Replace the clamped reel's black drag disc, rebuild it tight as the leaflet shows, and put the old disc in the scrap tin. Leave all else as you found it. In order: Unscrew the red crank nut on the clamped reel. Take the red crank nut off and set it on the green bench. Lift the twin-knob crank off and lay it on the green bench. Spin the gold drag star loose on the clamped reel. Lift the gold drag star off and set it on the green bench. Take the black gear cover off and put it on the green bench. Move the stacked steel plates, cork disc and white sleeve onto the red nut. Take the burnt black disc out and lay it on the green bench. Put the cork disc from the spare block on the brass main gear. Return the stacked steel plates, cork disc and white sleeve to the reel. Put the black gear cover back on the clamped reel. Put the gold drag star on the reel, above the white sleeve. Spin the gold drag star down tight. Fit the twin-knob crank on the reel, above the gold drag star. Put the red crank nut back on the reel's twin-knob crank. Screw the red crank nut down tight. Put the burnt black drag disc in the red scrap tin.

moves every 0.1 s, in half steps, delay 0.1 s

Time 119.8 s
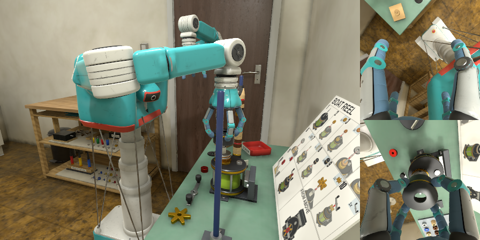C516 R529550389500600500509500400052t500467623i533500623m500533623r468500623e466505356 L509517491500600500467500406126t500573623i573500623m500427623r427500623e546479552

R497538501500518500500
R499526502501514498500
R497516501500496500500
R497508501500470500500
R499504502500454500500
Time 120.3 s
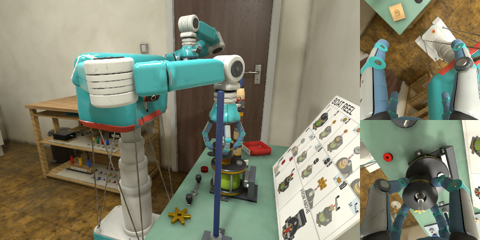C516 R529559389500600500503500400052t500467623i533500623m500533623r468500623e466510356 L509517491500600500467500406126t500573623i573500623m500427623r427500623e546479552

R500504500500448500500
R498504499500448500500
R497504501500448500500
R498504499502460501500
R498504499502480501500
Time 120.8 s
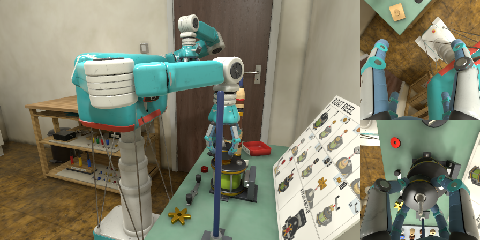C516 R529560389500600500549500413052t500467623i533500623m500532623r468500623e466510356 L509517491500600500467500406126t500573623i573500623m500427623r427500623e546479552

hold
hold
R498504499500524500500
R500504500500546500500
R500504500500552500500
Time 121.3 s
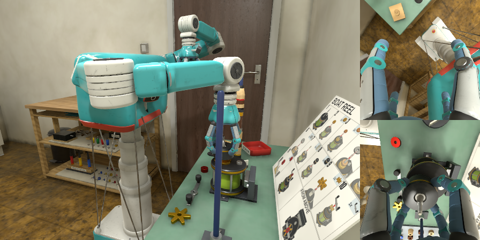C516 R530560389501600500543500410052t500467623i533500623m500532623r468500623e466511356 L509517491500600500467500406126t500573623i573500623m500427623r427500623e546479552

R497504501500554500500
R497504501500554500500
R497500501500550500500
R497496501500532500500
hold
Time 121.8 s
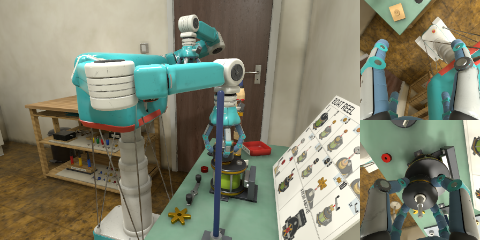C516 R530561389500600500497500400052t500467623i533500623m500532623r468500623e466511356 L509517491500600500467500406126t500573623i573500623m500427623r427500623e546479552

hold
R500504500500478500500
R500510500500458500500
R497512501500470500500
R497512501500490500500
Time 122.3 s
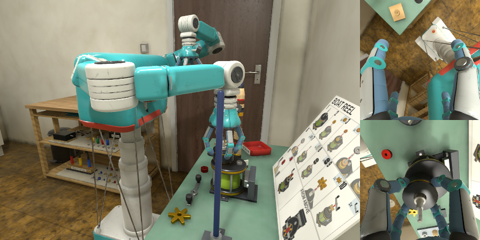C516 R530562389500600500514500401052t500467623i533500623m500532623r468500623e466512356 L509517491500600500467500406126t500573623i573500623m500427623r427500623e546479552

R497514501
R499518502
R499526502
R497532501
R499532502
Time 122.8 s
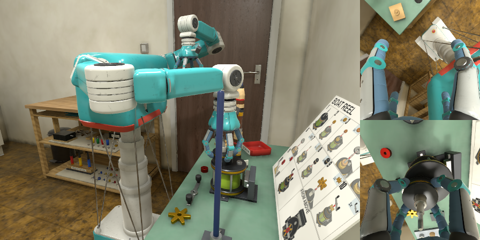C516 R530564389501600500515500401051t500468622i533500622m500533623r468500622e466513356 L508517491500600500467500406126t500573623i573500623m500427623r427500623e546479552

R499528502
R499520502
R499508502
R499498502
R499490502
R499488502
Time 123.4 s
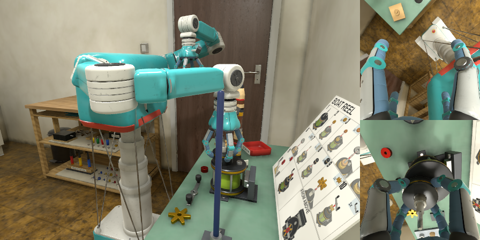C516 R530564389500600500515500401052t500468622i533500622m500533623r468500622e466513356 L509518491500600500467500406126t500573623i573500623m500427623r427500623e546479552

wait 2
R499492502t500509497i486500496m500486496r514500496
R499496502t500500499i499500500m500499500r501500500
Rt500498500i501500500m500501500r499500500
Rt500498500i502500500m500502500r498500500
Rt500497501i503500500m500503500r497500500
Rt500495500i505500500m500505500r494500500
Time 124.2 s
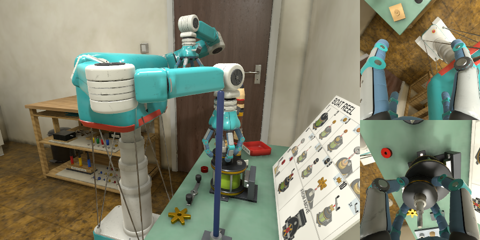C516 R530563389500600500515500401057t500465622i535500623m500536623r465500623e466513356 L509517491500600500467500406126t500573623i573500623m500427623r427500623e546479552

Rm500505500
Rt500497500
Ri502500500
hold
Rt500499500
R497500501
hold
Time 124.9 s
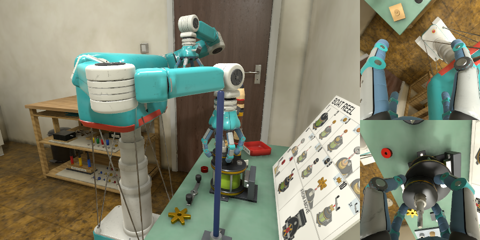C516 R530563389500600500515500401067t500460623i540500623m500541623r459500623e466513356 L509517491500600500467500406126t500573623i573500623m500427623r427500623e546479552

hold
hold
R498472499
R498446499
R500428500
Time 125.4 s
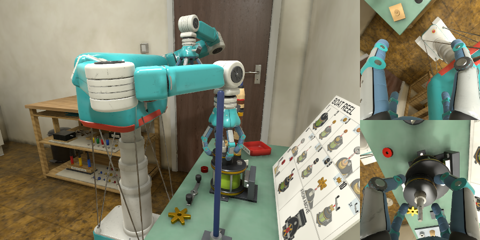C516 R530560389500600500515500401068t500459623i540500623m500541623r459500623e466512356 L509517491500600500467500406126t500573623i573500623m500427623r427500623e546479552

R498422499500502500500
R486420487500516500500
R470432470500536500500t500503500i498500500m500498500r502500500
R450474450500562500500t500505500i493500500m500492499r507500499
R437520436500580500500t500502500i498500500m500498500r502500500
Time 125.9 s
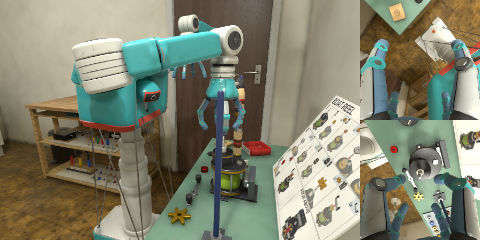C516 R525542385500600500496500400066t500460623i539500623m500540623r460500623e463503355 L509517491500600500467500406126t500573623i573500623m500427623r427500623e546479552

R431544430500586500500t500506499i491500498m500491498r509500498e411496468
R433550431498586499500t500499500i502500500m500502500r499500500
R434556434498584499500
R437564437500578500500r496500501
R447574449500566500500
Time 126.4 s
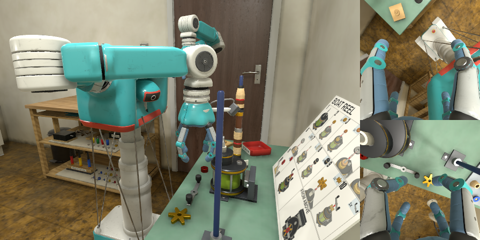C516 R507555366500600500425500434061t500463623i537500623m500537623r464500623e439502347 L509517491500600500467500406126t500573623i573500623m500427623r427500623e546479552

R459586461500552500500
R472592474500534500500
R481590484500522500500
R490572493500512500500
R496550498
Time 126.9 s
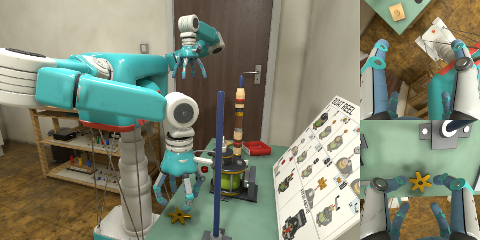C516 R498580357500600500406500467062t500462623i538500623m500538623r462500623e430507346 L509517491500600500467500406126t500573623i573500623m500427623r427500623e546479552

R499524502
R497506501
hold
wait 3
R500496500
R502496501
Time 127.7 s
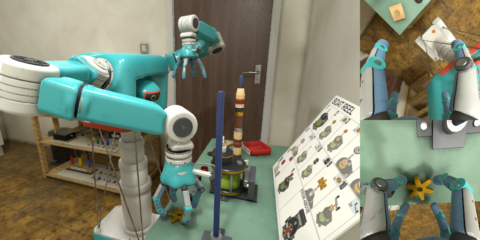C516 R498585357500600500405500467063t500462623i538500623m500538623r462500623e430510346 L509517491500600500467500406126t500573623i573500623m500427623r427500623e546478552

hold
R500496500
hold
hold
R497508501
R495518502
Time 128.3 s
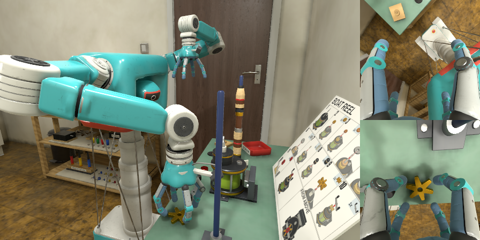C516 R499585357500600500406500467063t500462623i538500623m500538623r462500623e431510346 L509517491500600500467500406126t500573623i573500623m500427623r427500623e546479552

R495518502
R497512501t500504500i496500500m500496500r504500500
R500508500r505500500
Rt500504500i496500500m500496500
R497498501t500504500i496500500m500496500r505500500
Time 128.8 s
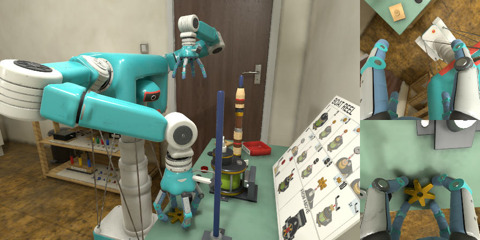C516 R498589357500600500405500467057t500465623i535500623m500535623r465500623e431512346 L509517491500600500467500406126t500573623i573500623m500427623r427500623e546479552

R497498501t500504500i496500500m500496500r505500500
Rt500504500i501500500m500496500r500500501
Rt500504500i501500500m500496500r499500500
Rt500504500m500496500
Rt500504500m500496500
Rt500504500m500496500
Rt500504500m500496500
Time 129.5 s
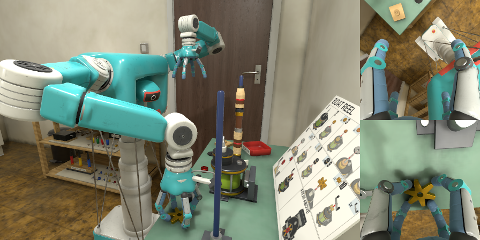C516 R498589357500600500405500467040t500474623i535500623m500527623r466500623e431512346 L509517491500600500467500406126t500573623i573500623m500427623r427500623e546479552

Rt500504500m500496500
Rt500504500m500496500
Rt500504500m500496500
Rt500504500m500496500
Rt500502500m500496500
Rt500502499i495500499m500496499r506500499
Rt500506497i488500498m500490496r512500497
Rt500511495i483500495m500484492r518500494
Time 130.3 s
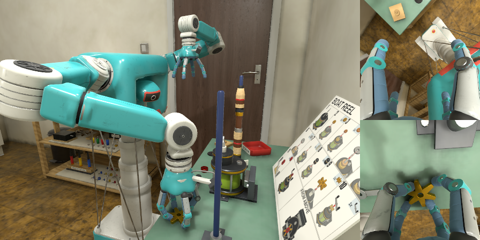C516 R498589357500600500405500467029t500479623i535500623m500522623r466500623e431512346 L509517491500600500467500406126t500573623i573500623m500427623r427500623e546478552

Rt500511495
Rt500508496i487500496m500488494r514500495
Rt500506497i490500497m500491496r511500497
hold
hold
R499474502
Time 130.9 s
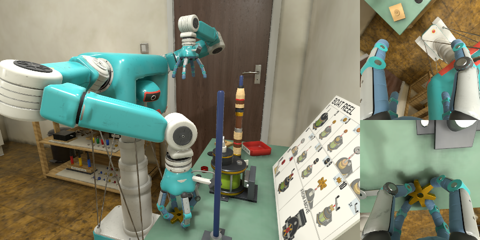C516 R498589357500600500405500467026t500480622i533500623m500520622r468500623e431512346 L509517491500600500467500406126t500573623i573500623m500427623r427500623e546479552

R501450503
R506428507500496500500e500464500
R512414517500492500500
R522410528500484500500
R530414540500476500500
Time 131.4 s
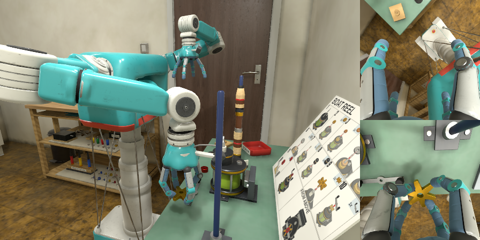C516 R500573360500600500407500463026t500480622i533500623m500520622r468500623e430506346 L509517491500600500467500406126t500573623i573500623m500427623r427500623e546478552

R540418547500472500500
R543422549499472502500
R547424551499472502500
R552426550500470500500
R554434550500470500500
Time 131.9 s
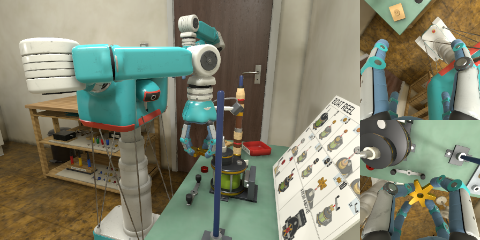C516 R512551373500600500420500440026t500480622i533500623m500520622r468500623e443502348 L509517491500600500467500406126t500573623i573500623m500427623r427500623e546478552

R559444554500470500500
R561466559500470500500
R555490557500474500500
R537512539501482498500
R517524521
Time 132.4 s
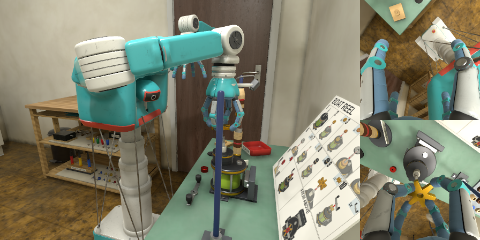C516 R528542388499600500439500420026t500480622i533500623m500520622r468500623e464502355 L509518491500600500467500406126t500573623i573500623m500427623r427500623e546478552

R506518507501498498500
hold
hold
hold
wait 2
R497504501500506500500
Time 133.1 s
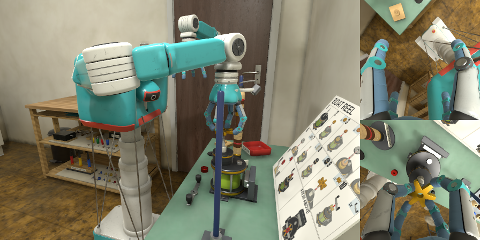C516 R530546389500600500441500419026t500480622i533500623m500520622r468500623e466504357 L509517491500600500467500406126t500573623i573500623m500427623r427500623e546478552

R499510502500514500500
R500514500498522499500
R500514500498528499500
R497514501500530500500
R497514501500526500500
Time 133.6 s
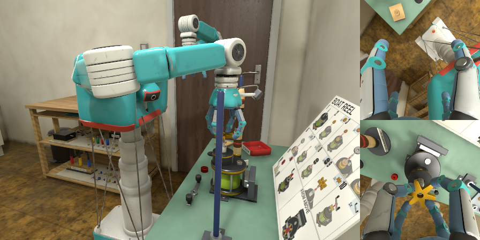C516 R530549389500600500429500430026t500480622i533500623m500520622r468500623e466505357 L509517491500600500467500406126t500573623i573500623m500427623r427500623e546478552

R497512501500496500500
R497506501500464500500
R499504502500450500500i490499497r511499497
R500504500500448500500i490499497r511499497
R498502499500448500500i490499497r511499497
